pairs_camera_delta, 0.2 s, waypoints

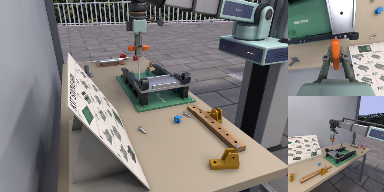R -23 -183 902, 0 91 42, 21 41 -89, 16. Base. Camera 1237, -3 -90 -43

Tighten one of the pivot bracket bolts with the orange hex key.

position x=+0 y=+1 z=+1 rotation rx=+0.0 ry=+25.0 rz=+11.7 grip=-16 | base forward=+0 left=+0 turn_left=+0.0
